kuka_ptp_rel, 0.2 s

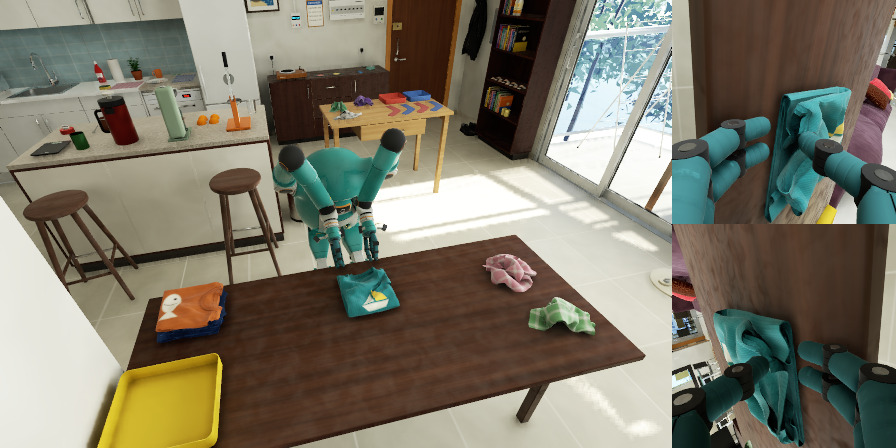R joints 166 32 -136 143 41 -69 -17, 474 -71 45, 79 3 -61, -61 8 -79, 22, tips 0 -21 145, 12 19 147, -12 19 146. L joints 169 28 -138 144 -138 67 168, 469 73 45, 79 -2 -61, 61 10 78, 22, tips 0 20 145, 12 -19 147, -12 -19 147. Torso joints 311. Base. Camera 1485 -252 959, -81 14 -58, 20 98 -5

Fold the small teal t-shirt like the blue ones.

R: PTP_REL {A1 1.31, A2 2.12, A3 0.47, A4 -0.42, A5 2.01, A6 2.65, A7 -3.56}
R: GRIP(23.1)
L: PTP_REL {A1 0.55, A2 3.04, A3 0.90, A4 -0.25, A5 1.75, A6 -1.83, A7 -4.31}
L: GRIP(21.6)
